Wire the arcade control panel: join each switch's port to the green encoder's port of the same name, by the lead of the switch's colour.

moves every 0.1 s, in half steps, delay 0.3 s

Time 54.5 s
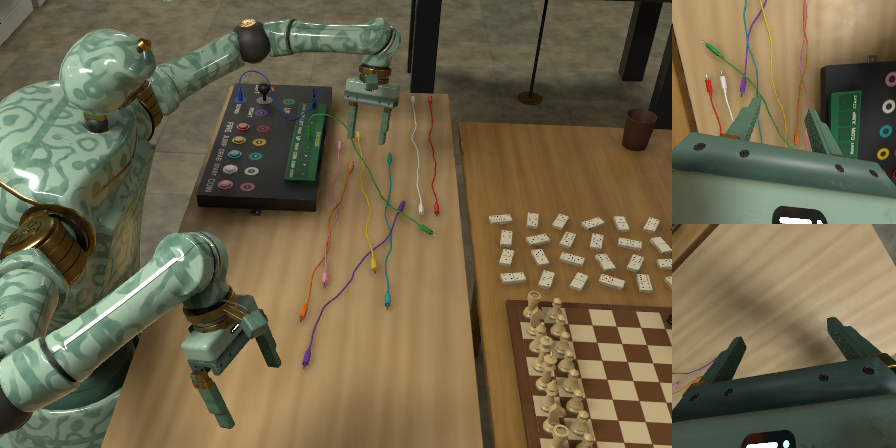C538 R478714438531594484455500411110e402693418 L523732632489593466405500530060e457689669

L581528424462456498500e527566460
L569552438462456496500e505574489
L551574457462456491500
L535586478466460489500
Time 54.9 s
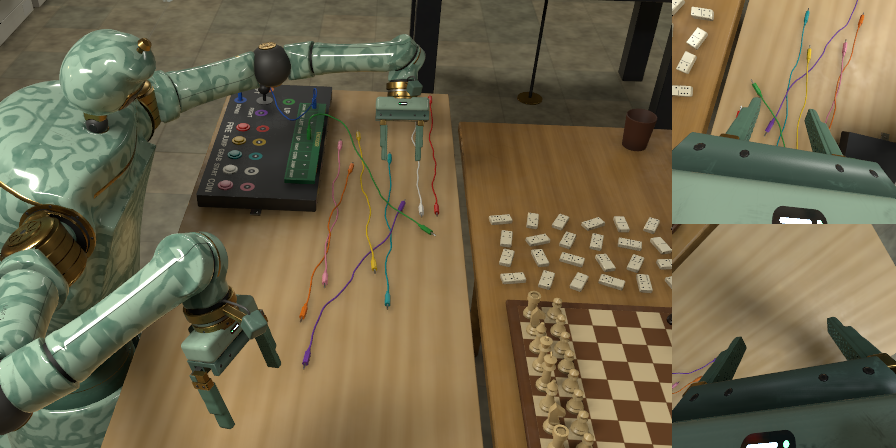C538 R478714438531594485455500411110e402694418 L541734614501580440400500498060e468696655

L521590490473468489500
L512578496484478491500
L506558499
L500534500498498499500
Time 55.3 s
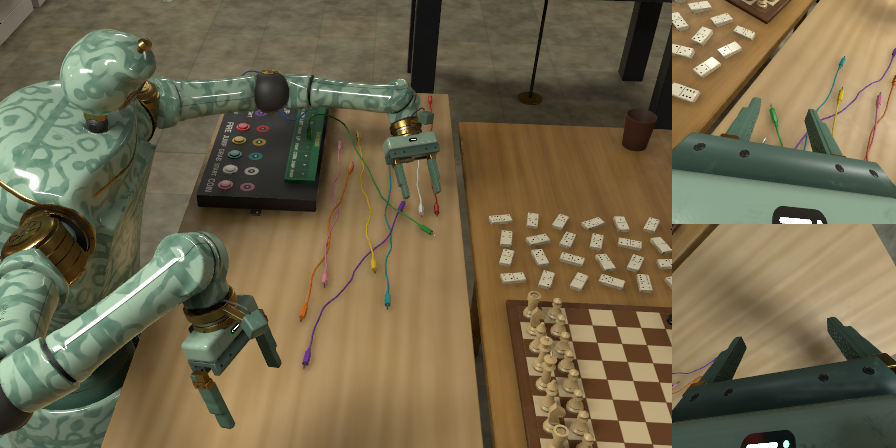C538 R478714438531594485455500411110e402694418 L552753605527560425406500466060e465717657

L497514501
hold
hold
L500500500500500500468
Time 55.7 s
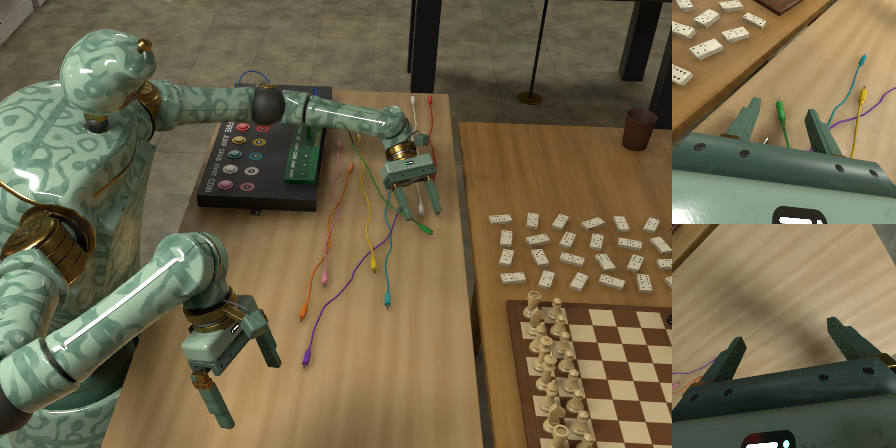C538 R478714438531594485455500411110e402694418 L553762605531558424408500462060e464722657

L501502498
L502504497
L503506495
L505508493
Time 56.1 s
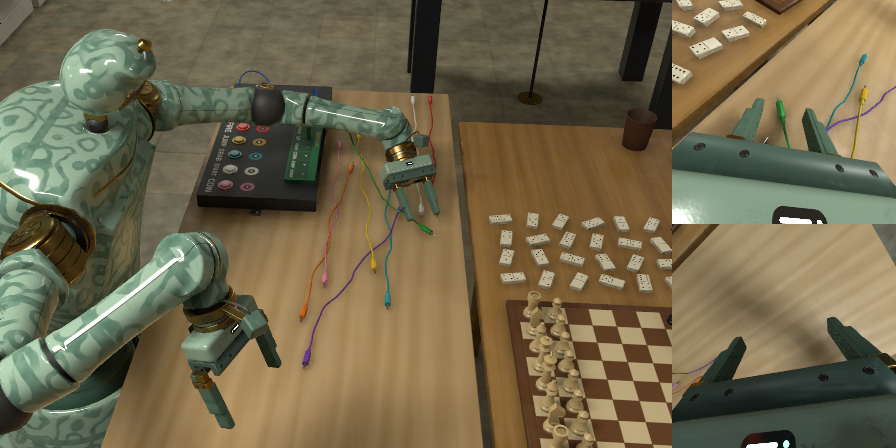C538 R478714438531594485455500411110e402694418 L553762605531558424408500462037e464722657

L505508493
L502508497
L501508496
L499508494
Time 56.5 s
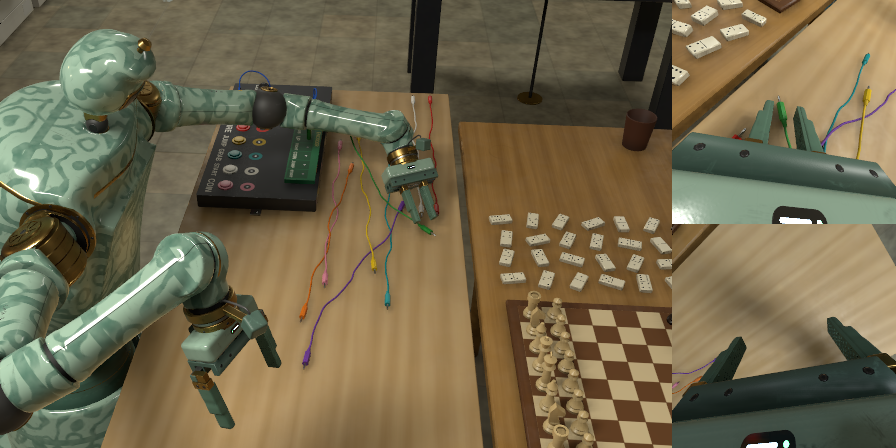C538 R478714438531594485455500411110e402694418 L554764603531558424407500462028e465723655

L499508494
L501508496
L499506497
L499506497
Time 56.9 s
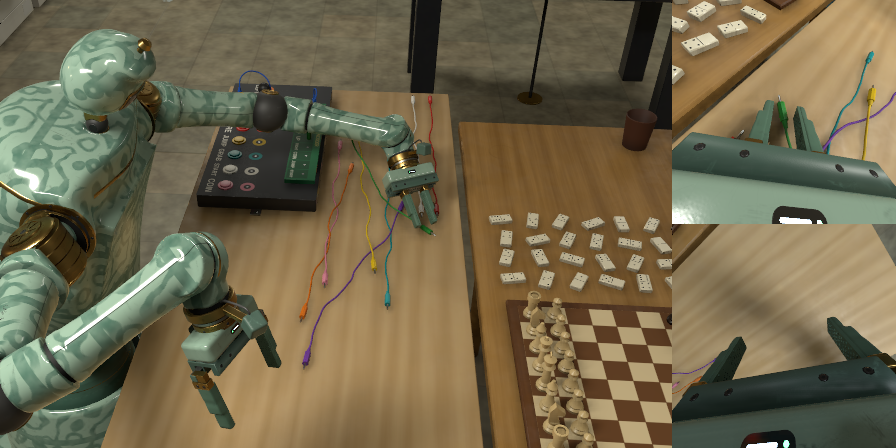C538 R478714438531594485455500411110e402694418 L554766602531558424408500462028e466724653

L499506497
L499506497
L499506497
L500498500
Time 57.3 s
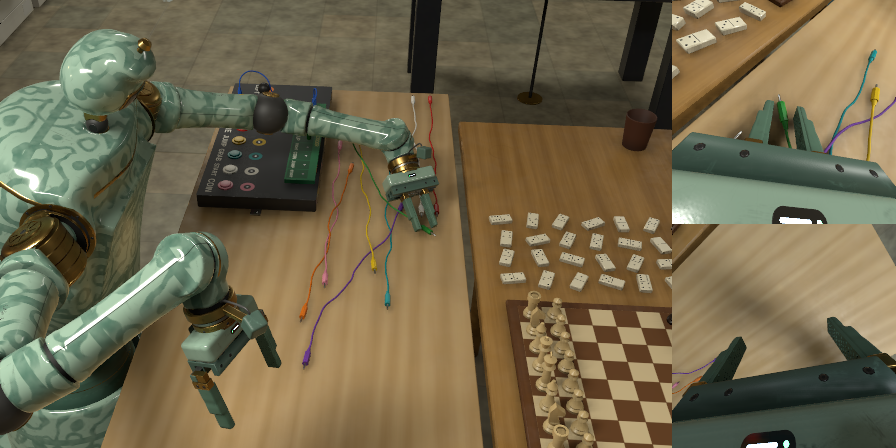C538 R478714438531594485455500411110e402694418 L554768601531558424408500462028e466725652

hold
hold
hold
hold
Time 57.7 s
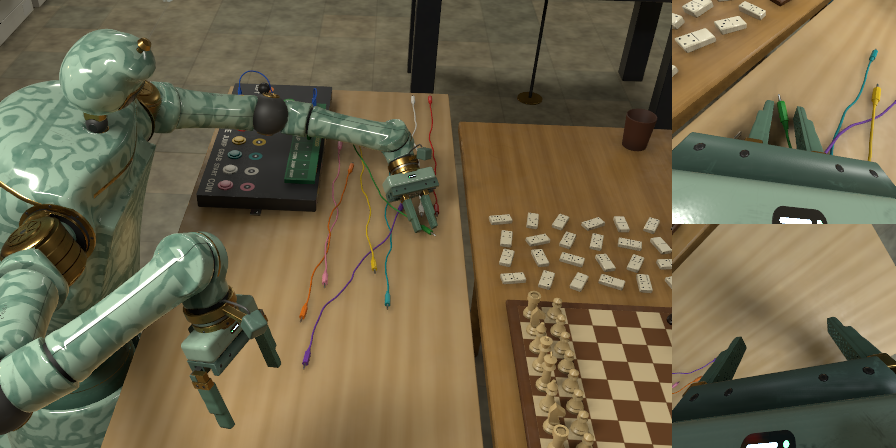C538 R478714438531594485455500411110e402694418 L554768601531558424408500462028e466725652

hold
L497498501500500500472
hold
hold
L500500500
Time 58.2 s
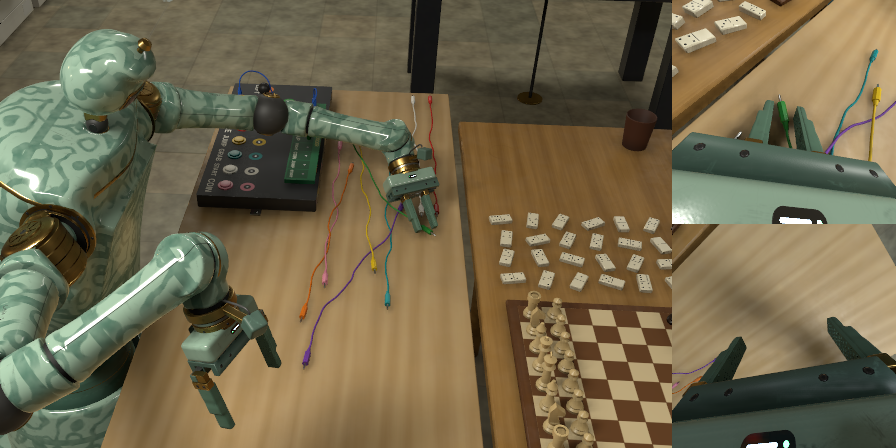C538 R478714438531594485455500411110e402694418 L554768601531558424408500462026e466725652

hold
hold
hold
L497472501
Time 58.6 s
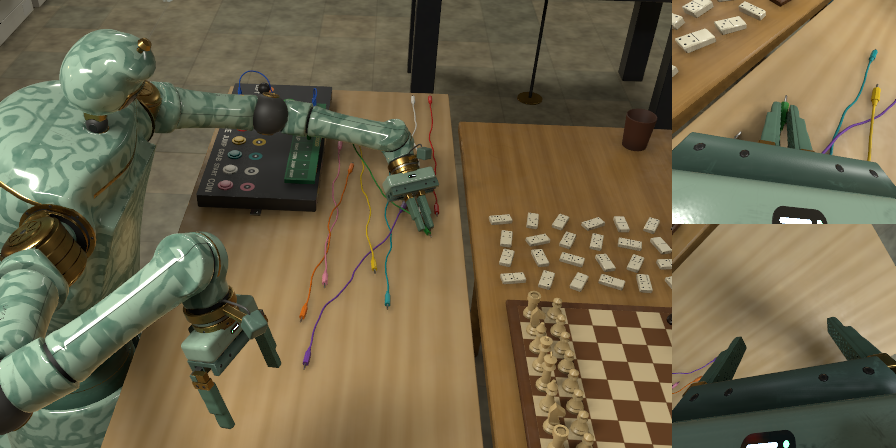C538 R478714438531594485455500411110e402694418 L554768601531558424408500462010e466725652

L496440502502500501500
L494412508509506504500
L488396514520510506500
L484386520528512509500
L476386527529514510500
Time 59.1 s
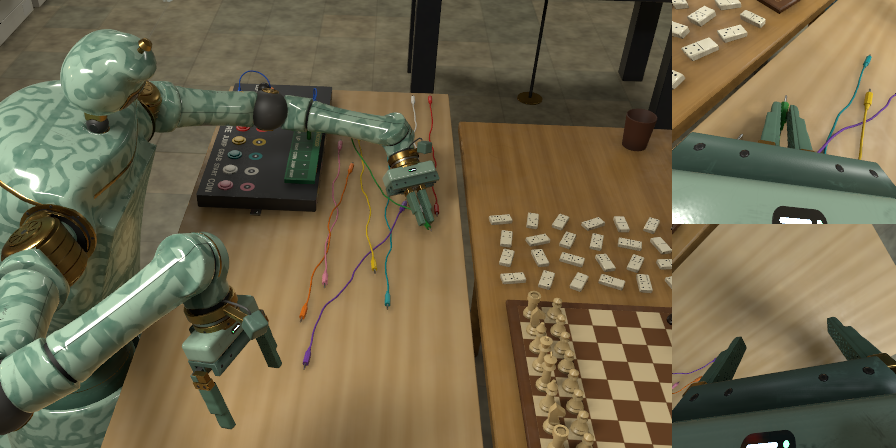C538 R478714438531594485455500411110e402694418 L554759602530559425407500462010e466719655

L463400547531516511500
L450422570532516510500
L438454591532514507500
L430480602532514507500e461466553
